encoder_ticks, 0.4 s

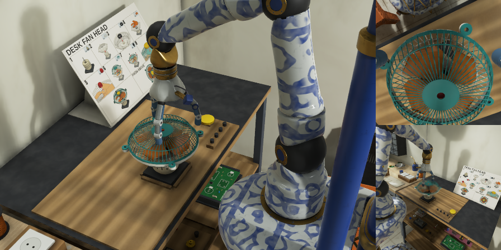R joints 38 9 35 115 -3 61 -37, 416 -28 209, -6 5 -100, 82 58 -2, 131, tips 0 -71 147, 64 37 147, -64 37 147. Torso joints 556. Base. Camera -107 801 960, 39 -69 -61, -88 -47 -4
2479,2151,2442,3360,2013,2737,1627,131,0,-71,147,64,37,147,-64,37,147,556,0,0,2048

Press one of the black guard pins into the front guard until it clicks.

2533,2057,2415,3449,2056,2615,1493,104,0,-62,147,49,28,147,-49,28,147,556,0,0,2048
